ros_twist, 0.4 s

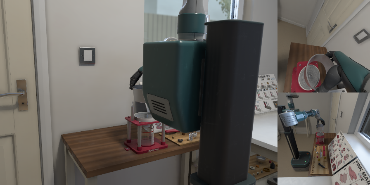R 440 -102 277, 0 1 -100, 60 80 1, 96, tips 14 -20 119, 21 115 119, 4 112 123, -13 108 121, -28 105 102. Base. Camera -461 449 445, 86 -49 -18, -49 -87 2

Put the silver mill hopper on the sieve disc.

twist: {linear: {x: 0.001, y: -0.006, z: -0.129}, angular: {x: 0.00, y: 0.00, z: 0.00}}
gripper: {position: 0.096}
thumb: {thumb_x: 0.004, thumb_y: 0.000, thumb_z: -0.001}
index: {index_x: 0.000, index_y: 0.000, index_z: 0.000}
middle: {middle_x: 0.000, middle_y: 0.000, middle_z: 0.000}
ring: {ring_x: 0.000, ring_y: 0.000, ring_z: 0.000}
little: {little_x: 0.000, little_y: 0.000, little_z: 0.000}
cmd_vel: {linear: {x: 0.000, y: 0.000}, angular: {z: 0.000}}
